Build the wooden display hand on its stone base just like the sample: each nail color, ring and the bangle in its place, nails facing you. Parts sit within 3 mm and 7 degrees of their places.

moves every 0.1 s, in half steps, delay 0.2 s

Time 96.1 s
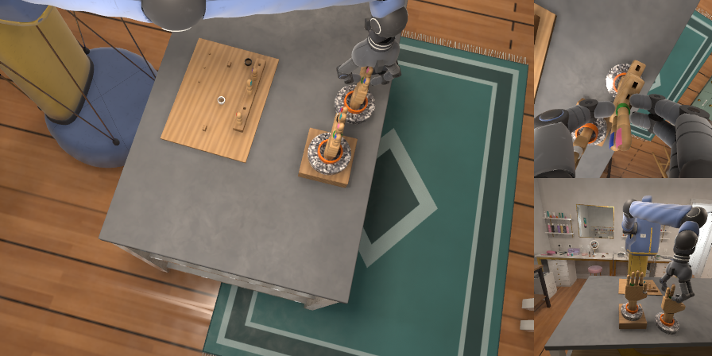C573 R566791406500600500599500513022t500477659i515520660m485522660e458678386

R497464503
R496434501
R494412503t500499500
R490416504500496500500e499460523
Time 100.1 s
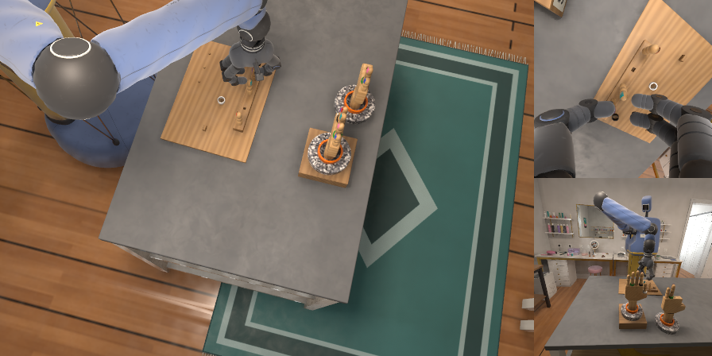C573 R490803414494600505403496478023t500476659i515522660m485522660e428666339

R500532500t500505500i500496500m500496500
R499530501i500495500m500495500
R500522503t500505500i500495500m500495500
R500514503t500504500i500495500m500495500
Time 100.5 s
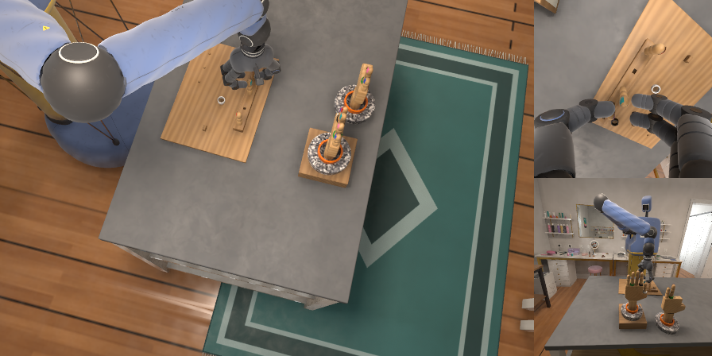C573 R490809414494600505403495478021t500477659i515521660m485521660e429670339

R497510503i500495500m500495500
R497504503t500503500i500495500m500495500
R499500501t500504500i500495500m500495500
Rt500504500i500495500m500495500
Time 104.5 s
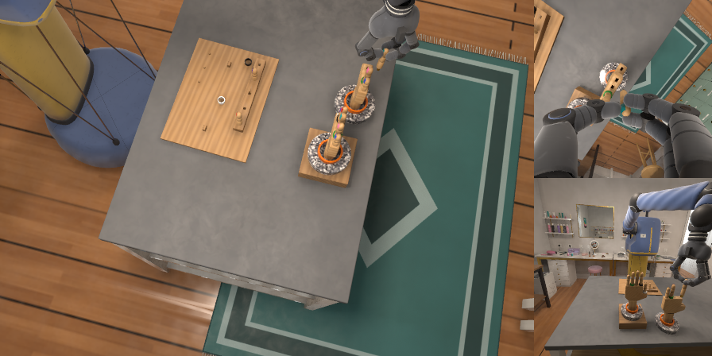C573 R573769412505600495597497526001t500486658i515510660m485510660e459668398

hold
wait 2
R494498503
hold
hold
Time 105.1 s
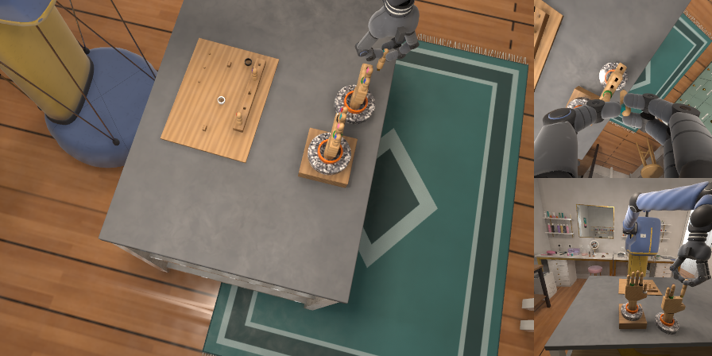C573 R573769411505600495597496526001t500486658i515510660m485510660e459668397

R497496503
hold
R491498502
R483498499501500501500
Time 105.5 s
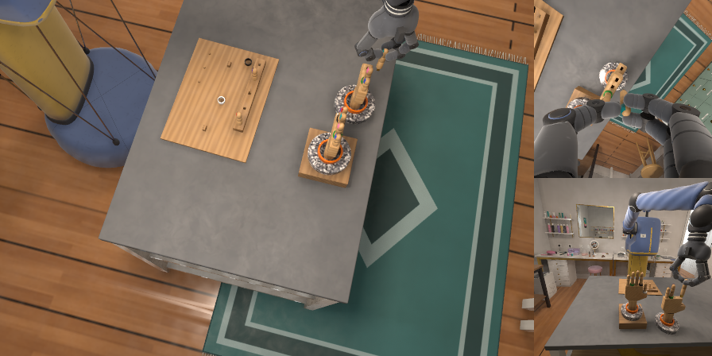C573 R573769411505600495597496526001t500486658i515510660m485510660e459668396

R475500496
R468506494504502502500
R472510496
R483512496504500502500
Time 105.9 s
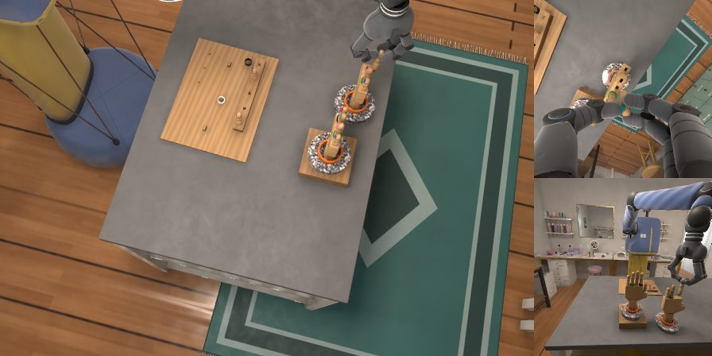C573 R569770411505600496597496525001t500486658i515510660m485510660e458666392

R491508502
R496502504
hold
hold
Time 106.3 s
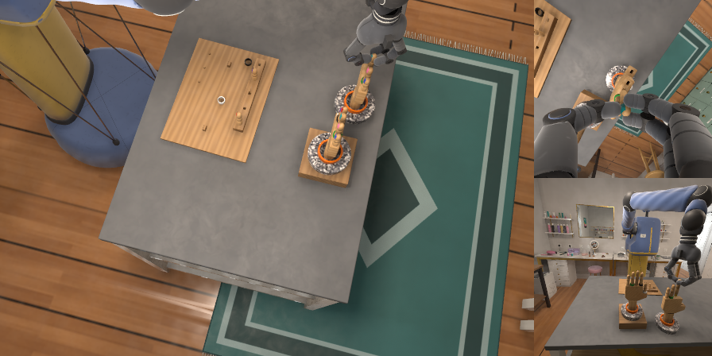C573 R566772410504600498597497525001t500486658i515510660m485510660e456667386

hold
R497498500
R499502499
R499504501
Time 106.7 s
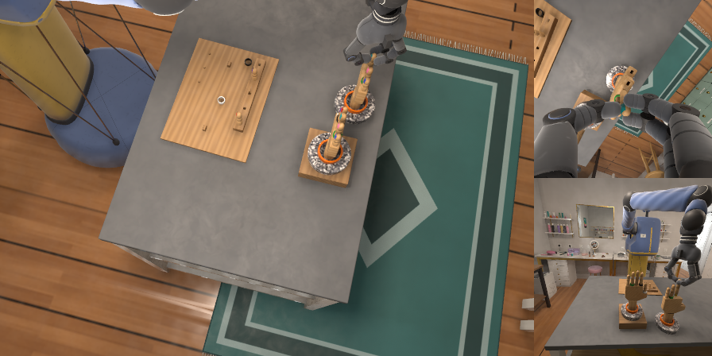C573 R566772410504600498597497525001t500486658i515510660m485510660e456667386

R497504503
R497502503
R497502503
R497502503
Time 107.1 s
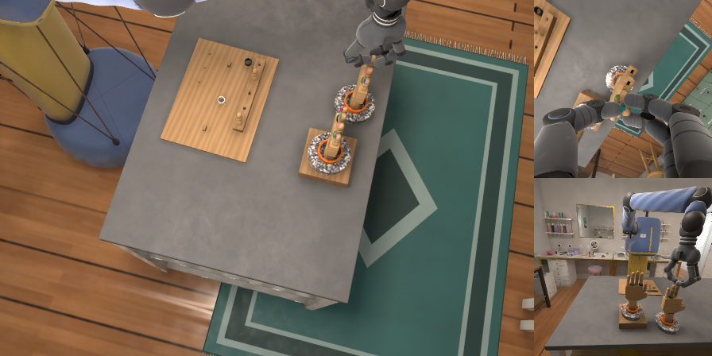C573 R566774410504600498597497525001t500486658i515510660m485510660e456668386

R499504501
R499506501
R497508503
R497508503
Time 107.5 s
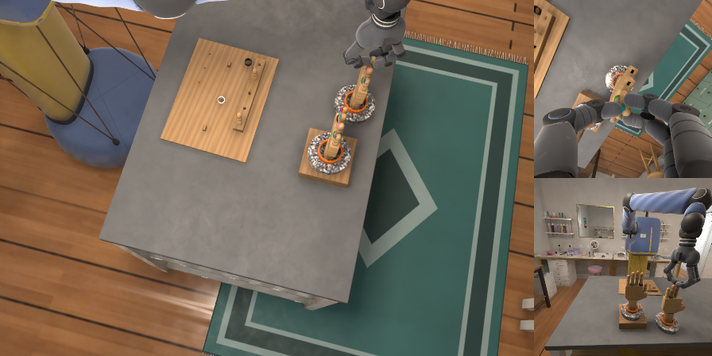C573 R567775410504600498597497525001t500486658i515510660m485510660e456669386

R497506503
R497504503
hold
hold
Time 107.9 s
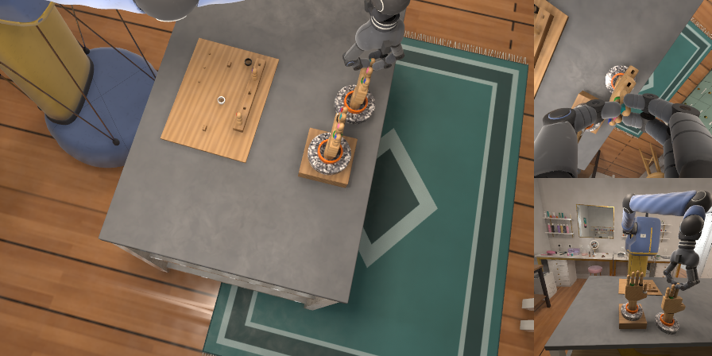C573 R567777410504600498597497525001t500486658i515510660m485510660e456670386

hold
Ri500498499m500498499
Rt500499500i500502500m500502500
Rt500495500i500507500m500507500
Rt500494500i500508500m500508500
Ri500507500m500507500
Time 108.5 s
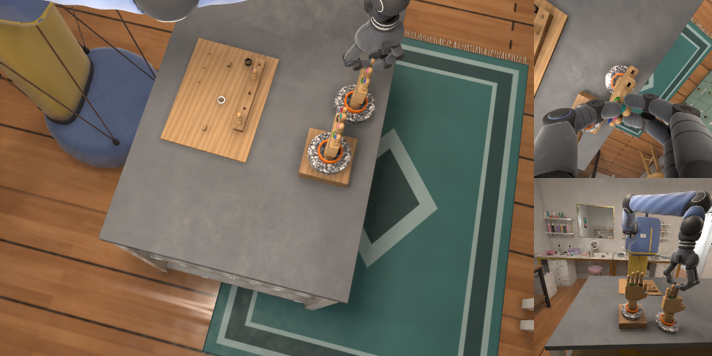C573 R566777410504600498597497525003t500486658i515511660m485511660e456670385

Rm500503500
Ri500501500
hold
R497490503
R497474503
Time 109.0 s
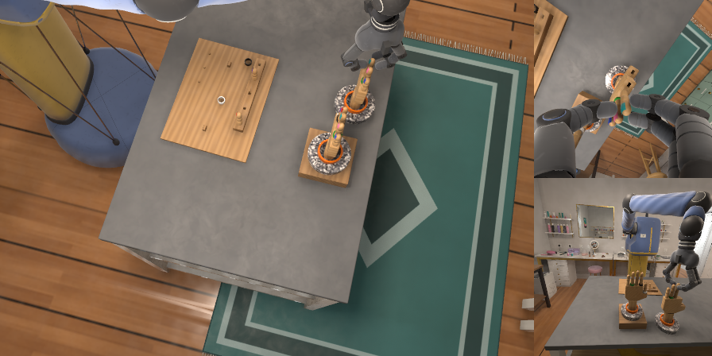C573 R567777410504600498597497525016t500480658i515519660m485519660e456670385

R489458502t500496500i500503500m500503500
R475450499e489470491
R447464489
R413494482499502501500
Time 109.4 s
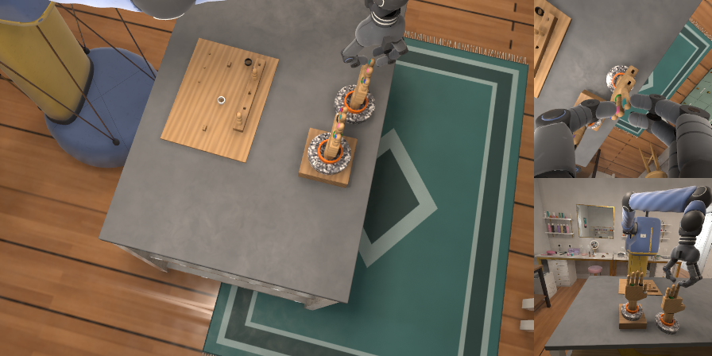C573 R565772409504600498597497525020t500478658i515520660m485520660e455668385

R393520476
R386534474500502500500e445502396
R385542475500502500500e445510401
R383544480e447518410
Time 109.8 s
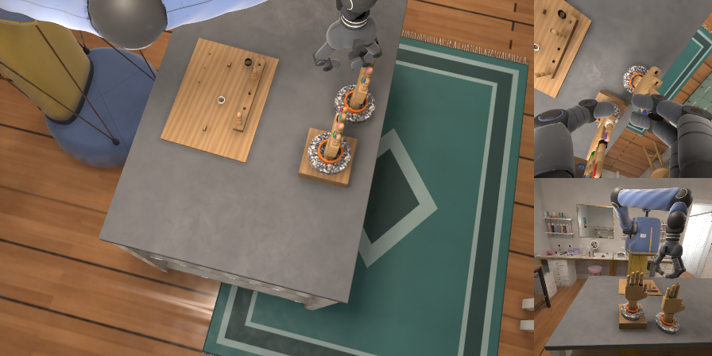C573 R546772405505600497597496524023t500476658i515522660m485522660e445661366

R385548478500502503500e448524417
R386550477e449526424
R388552478499502501500e448528428
R389554477e448530431
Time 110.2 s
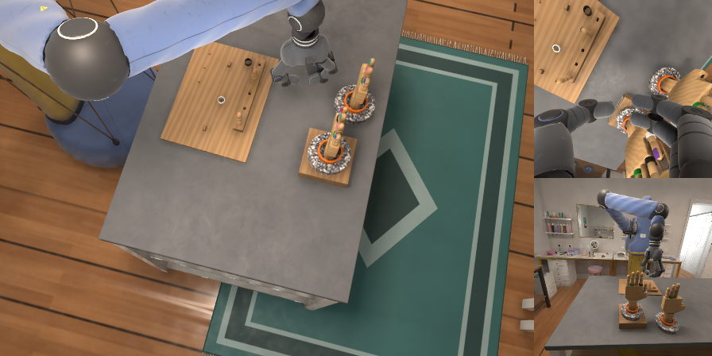C573 R521782399506600496597496523023t500476658i515522660m485522660e432663345

R391554476e449534436
R396554479e450530443
R407552482499502501500
R424544485
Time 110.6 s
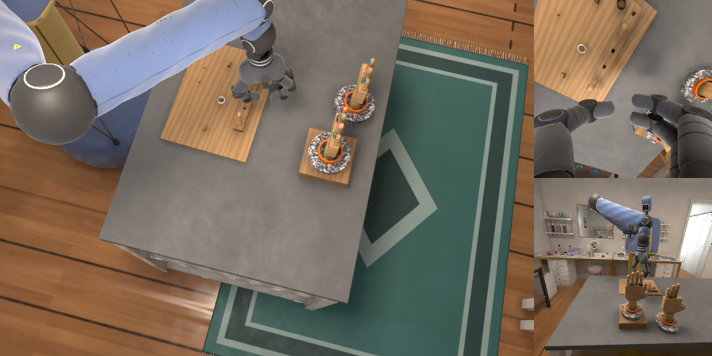C573 R500793394506600495597495522023t500476658i515522660m485522660e419668329

R445534491
R466524496
R483514499
R493504501
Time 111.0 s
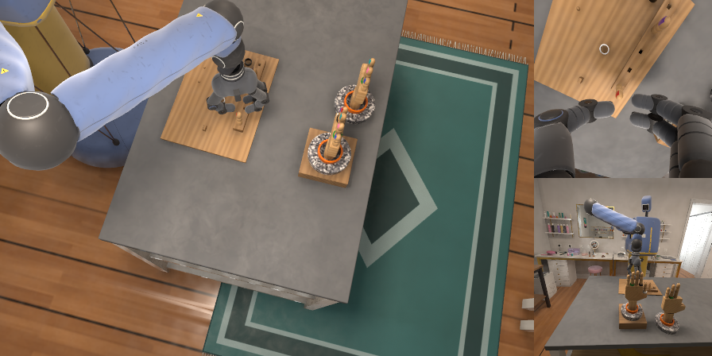C573 R482804390506600494598495521023t500476658i515522660m485522660e412674321

hold
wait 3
R500496503
R501496501
hold
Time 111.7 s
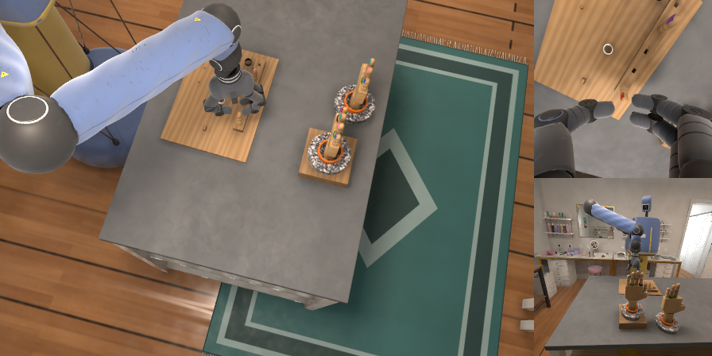C573 R481805389505600494598496521023t500476658i515522660m485522660e411675320

hold
hold
R497508503
R497518503e504514499
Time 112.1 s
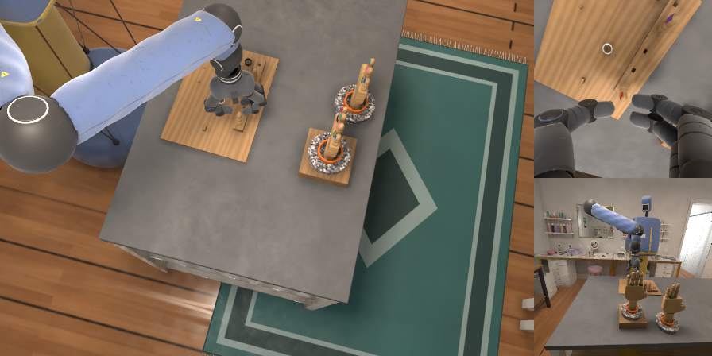C573 R482805389505600494598496521023t500476658i515522660m485522660e411675320

R497528503e506516500
R498532504t500506500i500496500m500496500e506518500
R497528503t500507500m500495500
R499518501i500496500
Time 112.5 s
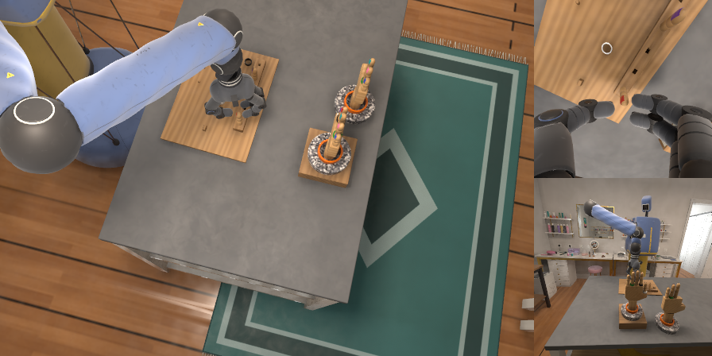C573 R481809389505600494598496521023t500476658i515522660m485522660e412677320

R497514503t500503500i500495500m500495500
R497512503t500502500m500495500
Rt500503500i500495500m500495500
Rt500503500i500495500m500495500
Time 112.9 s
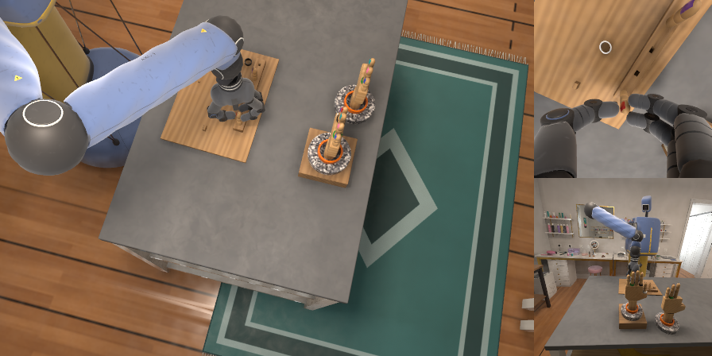C573 R481815390505600494598496522010t500483658i515516660m485515660e413680321

Rt500504500i500495500m500495500
Rt500499500i500501500m500495500
Rt500500499i500499499m500500499
Rt500502498i500498499m500500499
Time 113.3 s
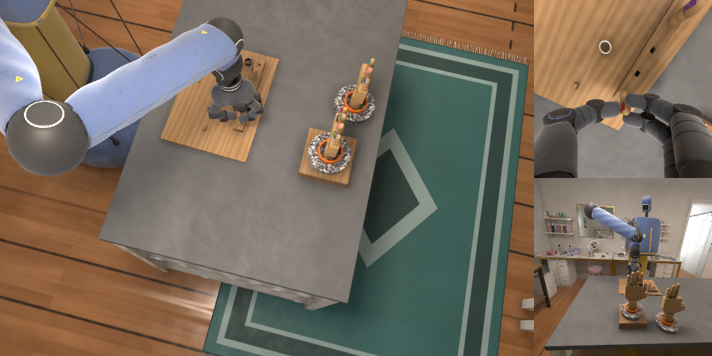C573 R481816389505600494598496521003t500486659i515512660m485511660e413681321

hold
Rt500503499
R498494504m500499499
R498482504i500497499
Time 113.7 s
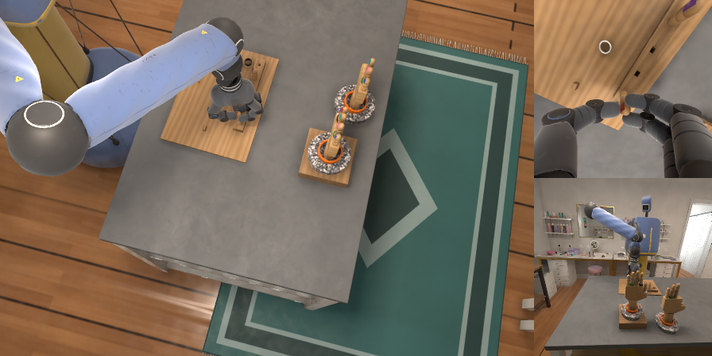C573 R481816389505600494598496521003t500486658i515512660m485510660e413681321

R501466504m500498499
R507446513e497472503
R517432528e509462516
R543428550500498500500t500503499e534462540
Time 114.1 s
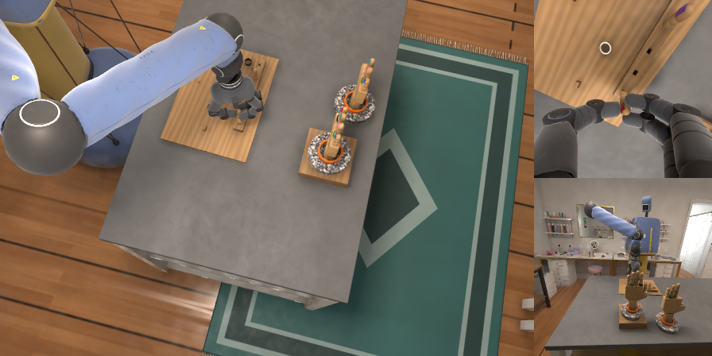C573 R482811390505600495598496521002t500486658i515511660m485510659e413679320

R568434568e554470556
R583438573e565472571
R589444570i500497499e563476572
R595448562500498500500i500496498e562480576
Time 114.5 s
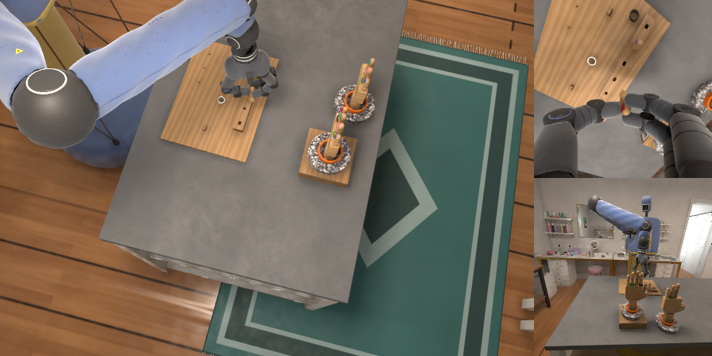C573 R493796401506600495597496522002t500486658i515511660m485510659e420670329

R600446555e559480579
R601450548t500503498m500498499e556486579
R607452543e555490583
R612454533499498499500e553492587
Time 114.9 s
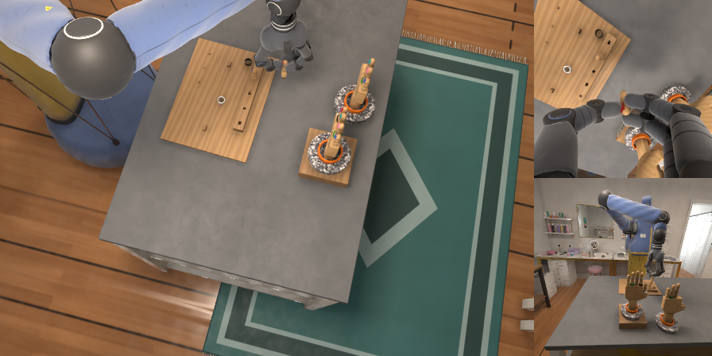C573 R515785414505600495597497523002t500486658i515511660m485510659e433664346

R615456525e553496593
R617458515e550502593
R616462508e550510598
R613468499500498497500e548518603
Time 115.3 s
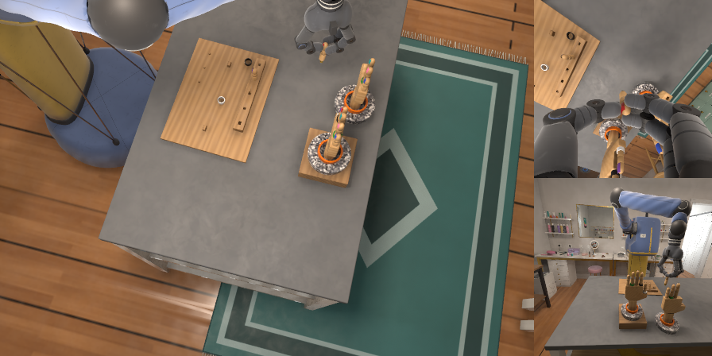C573 R541776421504600495597497524001t500487658i515511660m485509659e445662366

R607474492e548528608
R591482484
R573490482
R549500485
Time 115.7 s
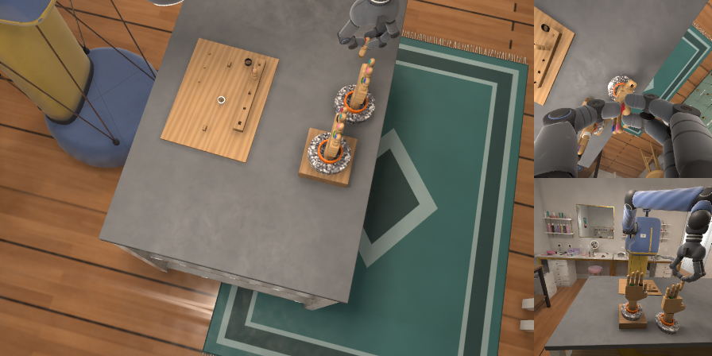C573 R563771420503600496597498524001t500487658i515511660m485509659e456664389

R524506491
R509504495497498497500
hold
R496498501497500497500
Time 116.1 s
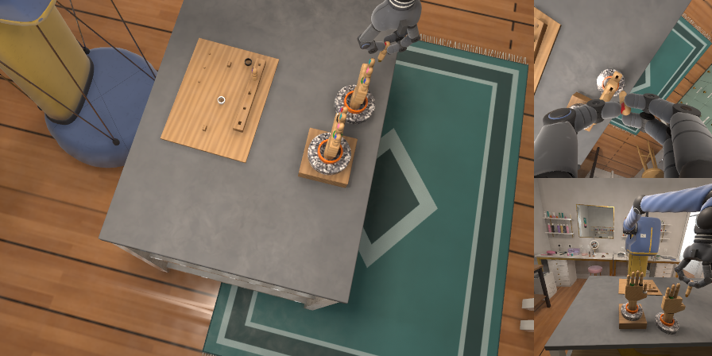C573 R575771417504600496597497525001t500487658i515511660m485509659e461671403

hold
hold
R497500503
hold
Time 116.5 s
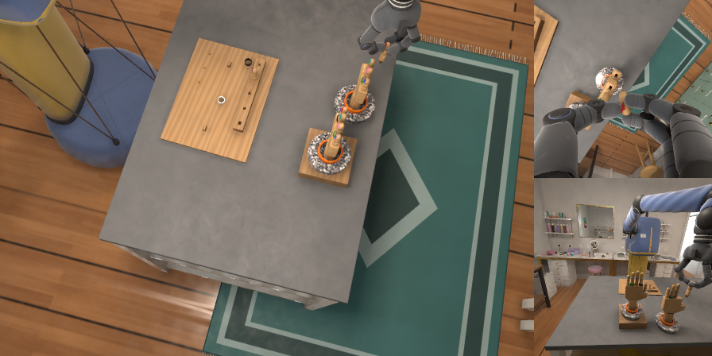C573 R575771417506600495597496525001t500487658i515511660m485509659e461671402

hold
R494498503
hold
R494498503
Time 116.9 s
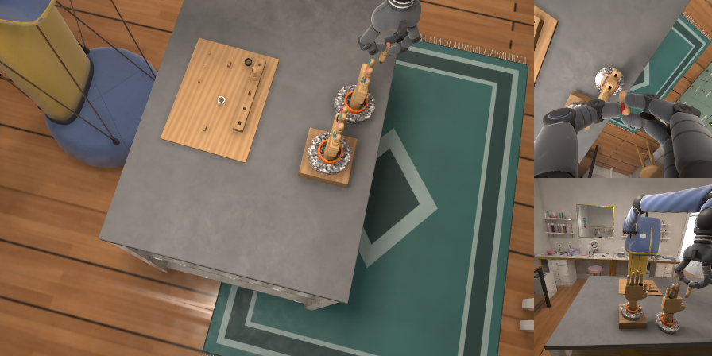C573 R575771417506600495597496525001t500487658i515511660m485509659e461671402

hold
hold
R485500498501504501500
R472502496503508500500
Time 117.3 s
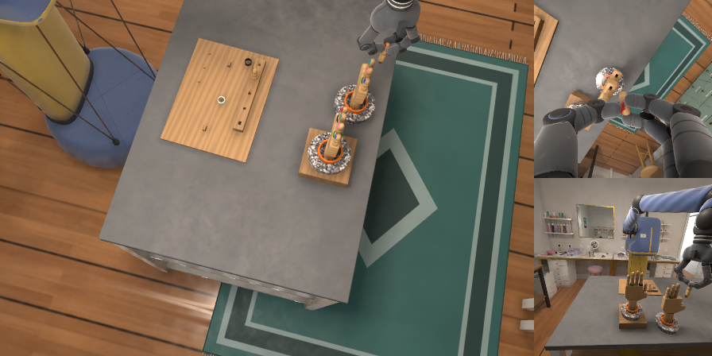C573 R575771417506600495597496525001t500487658i515511660m485509659e461671402

R466504493506514497500
R466506493506516497500t500503499i500495497m500498500
R475508496504514499500
R486508502503508500500
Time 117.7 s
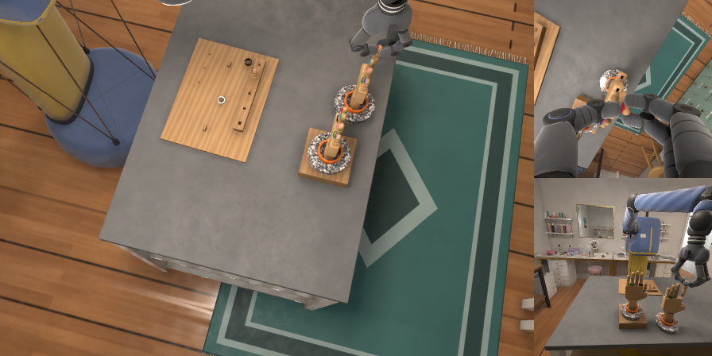C573 R570772415506600497598494518001t500487658i515511660m485509659e458669392

R496504504503504500500
hold
hold
hold
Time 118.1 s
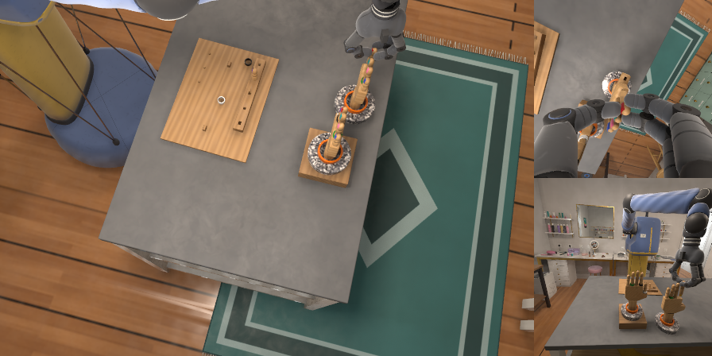C573 R568774415507600499599494512001t500486658i515511660m485509660e457670386

hold
hold
hold
R497496503
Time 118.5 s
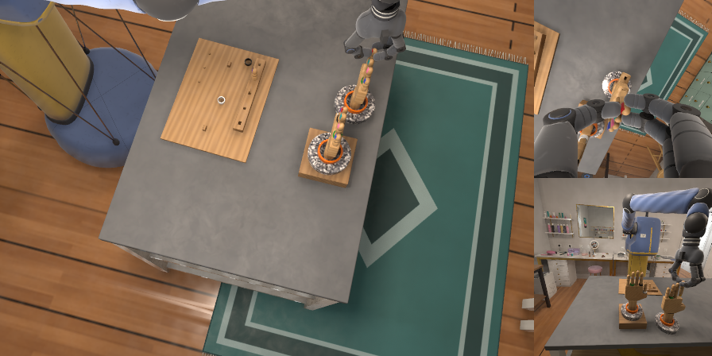C573 R568774415507600499599494512001t500486658i515511660m485509660e456670386

hold
R497496503
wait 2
R497496503499500501500
hold
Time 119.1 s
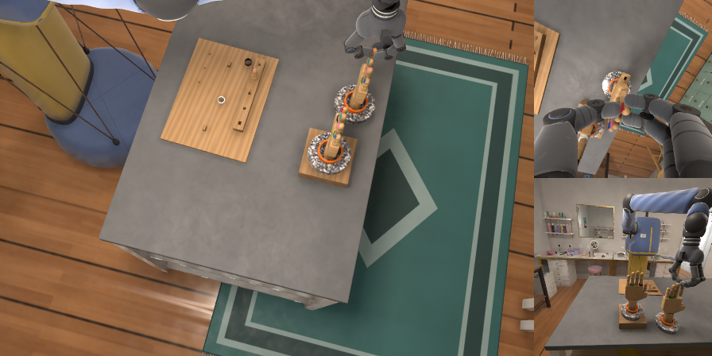C573 R568774415507600499599494512001t500486658i515511660m485509660e456670386

R498498504498502504500
hold
hold
hold
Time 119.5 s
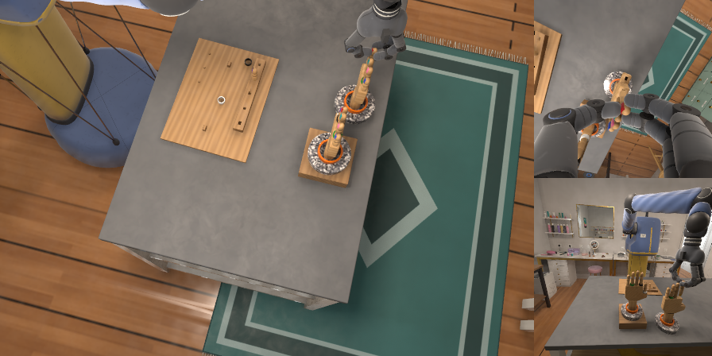C573 R568774415504600498599496511001t500486658i515511660m485509660e457670388

hold
R496498501
R497502500
R499504501
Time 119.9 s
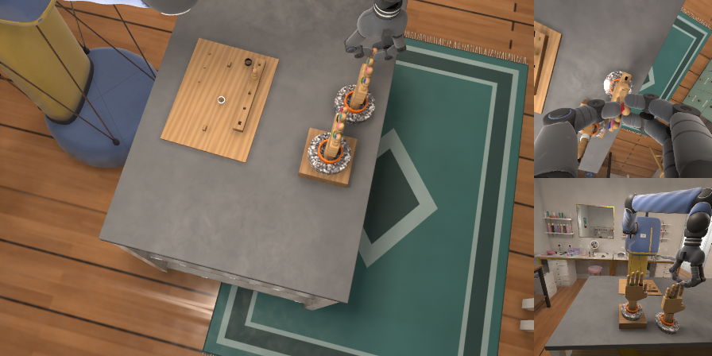C573 R568774415504600498599496511001t500486658i515511660m485509660e458670389

R499504501
R497502503
R497502503
R497502503
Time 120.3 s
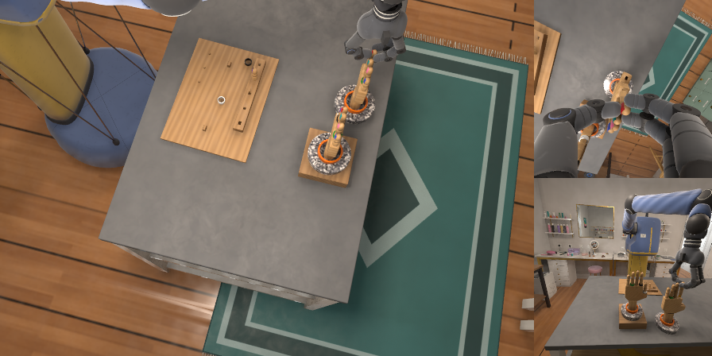C573 R568776415504600498599496511001t500486658i515511660m485509660e458671389

R497506503
R497496503i500497499
hold
hold
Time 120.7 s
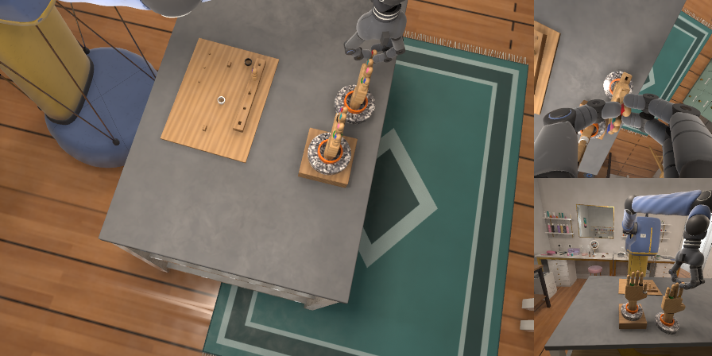C573 R568776415504600498599496511000t500487658i515510658m485509660e458672389

Rt500503498m500497498
hold
hold
R497490503t500503499i500498500m500498499
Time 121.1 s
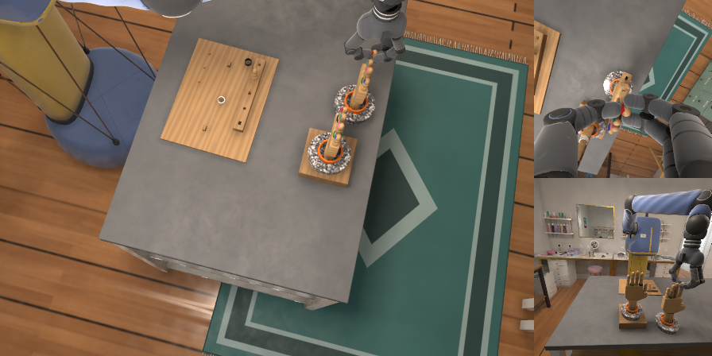C573 R568776415504600498599496511000t500487658i515510659m485509660e458672389

R497484503t500502499e505492520
Re505492523
hold
hold
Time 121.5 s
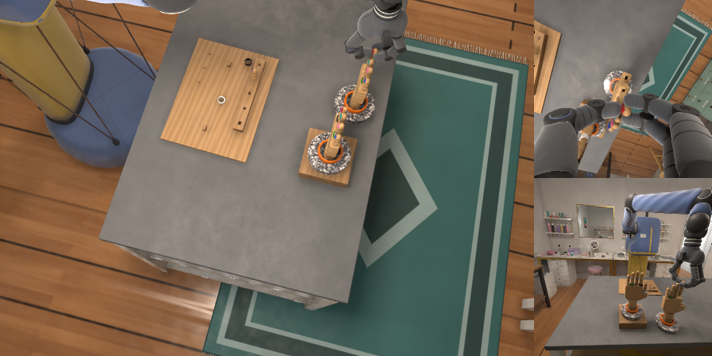C573 R568774415504600498599496511000t500487658i515510660m485509660e458670389

hold
R497498503500504500500e504508510
R496498504500508497500e505506506
R496496504500512497500
R497496503502516496500
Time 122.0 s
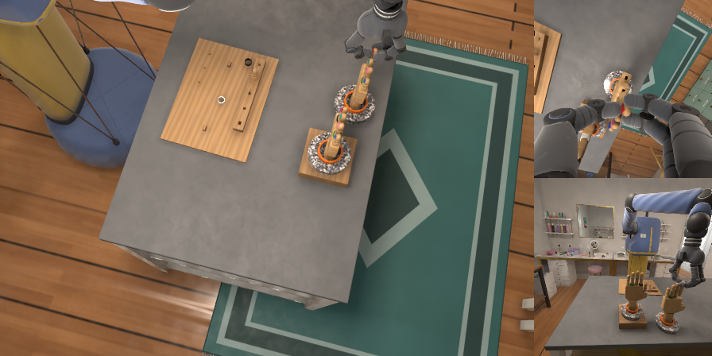C573 R568774415504600498599496510000t500487658i515510660m485509660e457669390

R498498504503512497500
R496500504501506499500
R497498503
R497496503500502500500
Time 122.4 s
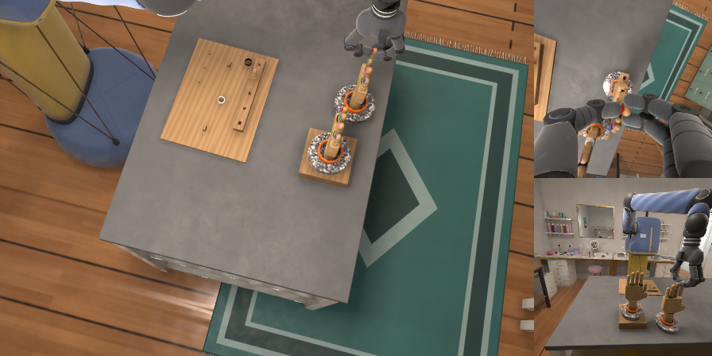C573 R568774415506600499600494500000t500487658i515510660m485509660e457669387

hold
hold
hold
R497500503
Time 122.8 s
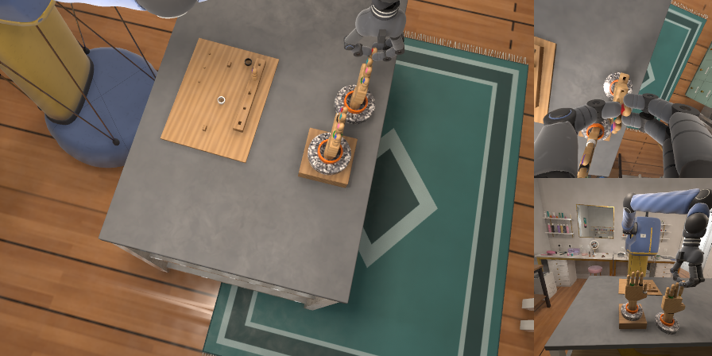C573 R567774415506600499600494499000t500487658i515510660m485509660e457669386

R497504503
R497504503
R499502501
R497502503
R497504503
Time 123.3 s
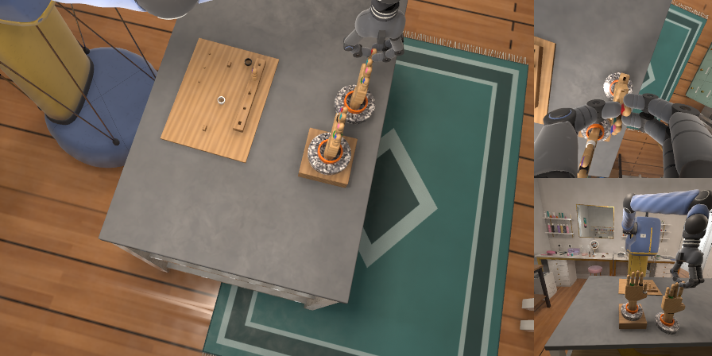C573 R567775415506600499600494499000t500487658i515510660m485509660e457670386

R497504503
R497506503
R497508503
R497508503
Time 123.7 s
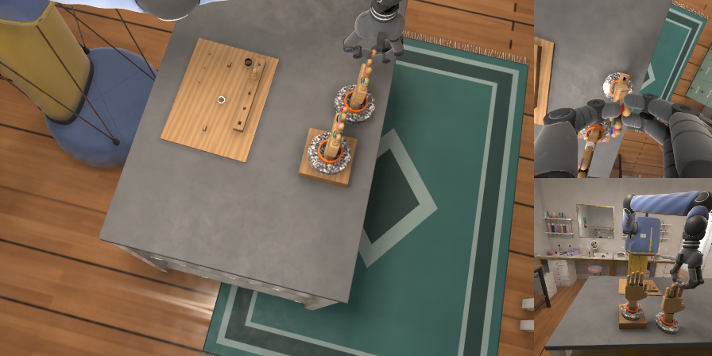C573 R568777415506600499600494499000t500487658i515510660m485509660e457671386

R497506503
R497504503
R497502503
hold
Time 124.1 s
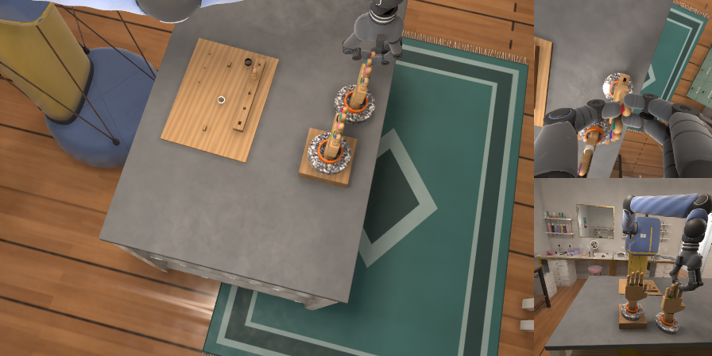C573 R567779416506600499600494499000t500487658i515510660m485509660e457672386

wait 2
Rt500501500i500499500m500499500
Rt500500499i500499500m500499500
Rt500498500i500502500m500502500
Rt500497500i500503500m500503500
Rt500496500i500505500m500505500
